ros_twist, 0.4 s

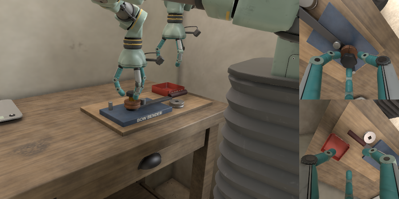R 550 -174 173, 0 0 -100, 0 100 0, 75, tips 0 -46 147, 40 23 146, -40 23 146. L 535 75 94, 1 0 -100, -90 43 0, 48, tips 0 32 147, 28 -16 146, -28 -16 146. Base. Camera -10 635 331, 61 -73 -32, -76 -65 3

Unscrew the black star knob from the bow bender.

right_twist: {linear: {x: 0.000, y: 0.000, z: 0.000}, angular: {x: 0.00, y: 0.00, z: 0.00}}
right_gripper: {position: 0.076}
right_thumb: {thumb_x: 0.000, thumb_y: 0.000, thumb_z: 0.000}
right_index: {index_x: 0.000, index_y: 0.000, index_z: 0.000}
right_middle: {middle_x: 0.000, middle_y: 0.000, middle_z: 0.000}
left_twist: {linear: {x: 0.000, y: 0.001, z: 0.000}, angular: {x: 0.00, y: 0.00, z: 0.00}}
left_gripper: {position: 0.047}
left_thumb: {thumb_x: 0.000, thumb_y: -0.009, thumb_z: 0.000}
left_index: {index_x: -0.008, index_y: 0.005, index_z: 0.000}
left_middle: {middle_x: 0.007, middle_y: 0.003, middle_z: 0.000}
cmd_vel: {linear: {x: 0.000, y: 0.000}, angular: {z: 0.000}}
